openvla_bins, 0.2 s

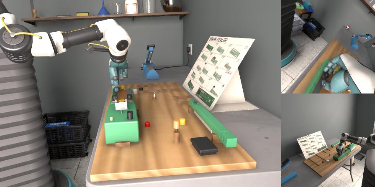R -99 -23 932, 5 96 27, -18 -25 95, 21, tips 15 28 124, 24 64 125, 6 64 125, -10 40 66, -22 39 60. Base. Camera 315, -5 -96 -27

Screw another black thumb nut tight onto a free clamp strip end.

129 128 129 128 95 118 40 128 129 129 128 126 128 128 126 128 128 128 128 128 128 128 128 128 128
